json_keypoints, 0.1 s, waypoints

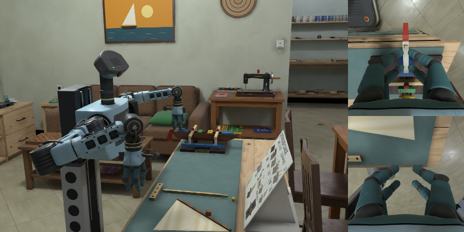R 303 -402 162, 0 0 -100, 0 -100 0, 26, tips 19 -21 131, 19 21 131, -19 21 131, -19 -21 131. L 265 555 119, 0 0 -100, 4 100 0, 8, tips 19 11 131, 19 -13 131, -19 -12 131, -19 12 131. Base. Camera 690 -1534 687, -20 95 -23, 98 21 -2
{"right": {"points": [302.7, -402.0, 282.0, 302.8, -378.7, 162.0, 302.8, -424.8, 162.0], "thumb": [18.6, -21.3, 131.0], "index": [18.6, 21.1, 131.1], "middle": [-18.6, 21.0, 131.1], "ring": [-18.6, -20.9, 131.1]}, "left": {"points": [265.6, 555.3, 238.8, 265.9, 569.0, 118.8, 264.9, 541.1, 118.9], "thumb": [18.9, 11.4, 131.2], "index": [18.6, -12.7, 131.1], "middle": [-18.6, -11.8, 130.9], "ring": [-18.6, 12.4, 130.8]}, "base": [0.0, 0.0, 0.000]}

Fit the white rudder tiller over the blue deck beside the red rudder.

{"right": {"points": [302.6, -402.1, 282.0, 302.8, -378.5, 162.1, 302.7, -424.9, 162.0], "thumb": [18.6, -20.8, 131.0], "index": [18.6, 20.0, 131.0], "middle": [-18.6, 21.1, 131.0], "ring": [-18.6, -20.5, 131.0]}, "left": {"points": [265.4, 556.2, 239.8, 265.9, 573.3, 119.7, 264.6, 538.6, 119.8], "thumb": [18.9, 15.9, 131.4], "index": [18.6, -17.1, 131.6], "middle": [-18.6, -16.4, 131.3], "ring": [-18.6, 17.0, 131.2]}, "base": [0.0, -0.9, 0.000]}
